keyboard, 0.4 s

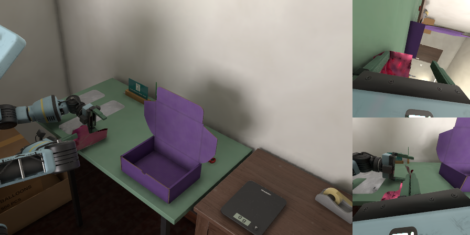R -391 895 1148, 68 -2 73, 70 -26 -66, 2. L -292 933 1270, 77 17 -62, 13 -99 -11, 109. Base. Camera 1000, 3 56 83, 100 -5 0

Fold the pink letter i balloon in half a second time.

R> a17 f3 w15 k10 l12 z2
